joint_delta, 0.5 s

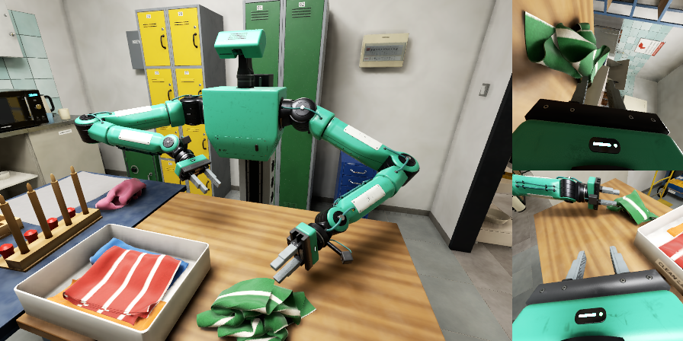R joints 82 49 -98 138 -143 32 47, 433 -2 168, 33 81 -49, 92 -38 -1, 46. L joints 33 64 -55 109 17 -7 136, 645 267 81, 80 -55 -24, 19 -15 97, 36. Torso joints 594. Base. Camera 1081 338 516, -89 -25 -38, -27 96 0

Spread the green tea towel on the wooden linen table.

L551476463479519486489500 B500500500
